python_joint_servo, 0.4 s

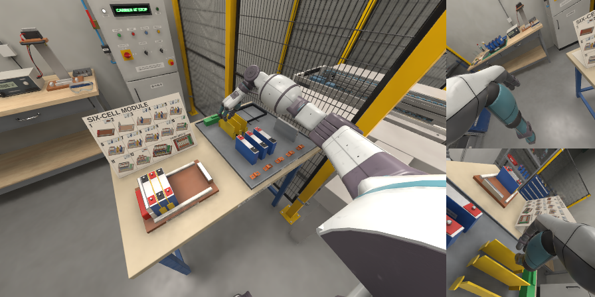R joints 74 49 -42 68 102 -84 -92, 801 -401 123, 25 9 -96, -9 99 7, 10, tips 22 44 151, 30 72 153, 6 76 154. L joints 61 120 -41 135 77 -53 57, 456 519 330, 1 0 -100, -94 -34 0, 119, tips 21 13 152, 30 -130 154, 6 -130 154. Torso joints 506. Base. Head -28 46. Camera 169 -38 617, 61 -33 -72, -47 -88 0
right.servo_j([1.294, 0.851, -0.726, 1.181, 1.780, -1.458, -1.606])
right.gripper.move(0.010)
right.move_thumb(0.022, 0.044, 0.151)
right.move_index(0.030, 0.072, 0.153)
right.move_middle(0.006, 0.076, 0.154)
left.servo_j([1.061, 2.088, -0.719, 2.355, 1.352, -0.921, 0.993])
left.gripper.move(0.119)
left.move_thumb(0.021, 0.013, 0.152)
left.move_index(0.030, -0.130, 0.154)
left.move_middle(0.006, -0.130, 0.154)
torso.move(0.506)
base.move(0.000, 0.000, 0.000)
head.move(-0.488, 0.802)

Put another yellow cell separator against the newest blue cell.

right.servo_j([1.279, 0.848, -0.725, 1.177, 1.777, -1.447, -1.618])
right.gripper.move(0.018)
right.move_thumb(0.021, 0.039, 0.153)
right.move_index(0.030, 0.077, 0.154)
right.move_middle(0.006, 0.078, 0.155)
